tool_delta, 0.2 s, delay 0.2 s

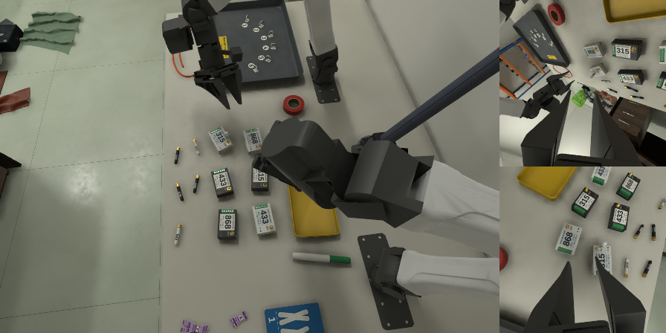R -52 558 443, 21 77 -60, -75 -26 -60, 35. L 72 466 244, -32 65 69, -49 51 -71, 34. Camera 1477, -2 90 43, 100 2 0

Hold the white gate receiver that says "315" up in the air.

R479527546509494519533
